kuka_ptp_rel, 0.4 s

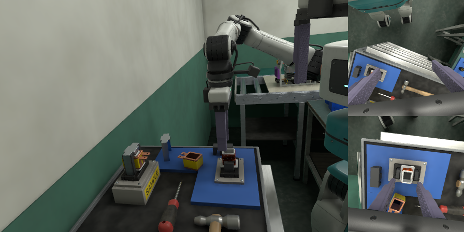R joints 123 26 -113 89 -61 84 -92, 481 -124 100, 1 0 -100, 54 84 0, 53. L joints 150 22 -111 88 -36 99 -121, 361 91 288, 0 0 -100, 0 100 0, 128. Torso joints 379. Base. Camera 755 446 429, -22 -91 -35, -95 28 -12

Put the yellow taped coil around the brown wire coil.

R: PTP_REL {A1 -4.31, A2 0.31, A3 -4.40, A4 -13.26, A5 -0.92, A6 -0.24, A7 -0.40}
L: PTP_REL {A1 0.14, A2 0.14, A3 0.04, A4 0.14, A5 0.04, A6 0.04, A7 0.05}
